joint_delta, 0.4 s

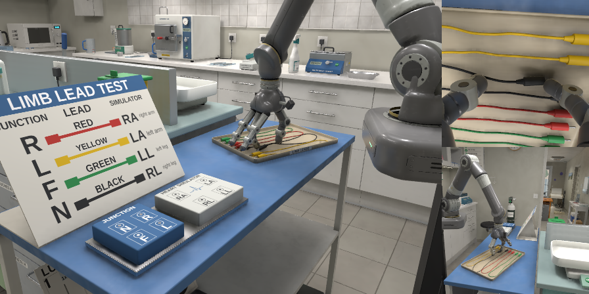R joints 44 31 5 118 -18 37 -89, 418 -303 33, -2 -2 -100, 67 74 -3, 71, tips 0 -47 174, 30 125 157, 0 47 176, -30 125 157. Torso joints 790. Base. Camera 299 857 409, 22 -92 -33, -97 -24 1

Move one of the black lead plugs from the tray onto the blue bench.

R524495498501497503475498t500500500i500500500m500497500r500500500 B500500500
